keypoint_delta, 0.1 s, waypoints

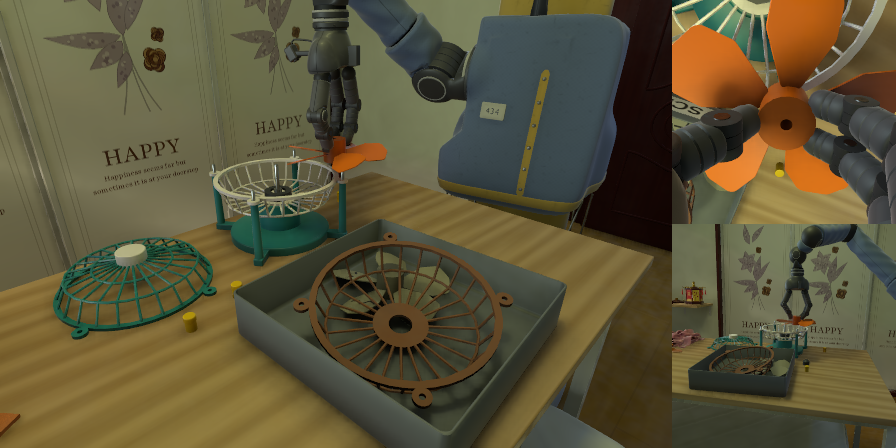R -5 180 759, 2 100 0, 43 -1 90, 30, tips 0 -27 176, 15 26 178, -15 25 178. Base. Camera 384, 0 43 90, 100 1 0

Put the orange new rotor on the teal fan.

R441500508507499512486499489t500514496i500489497m500490497 B500500500
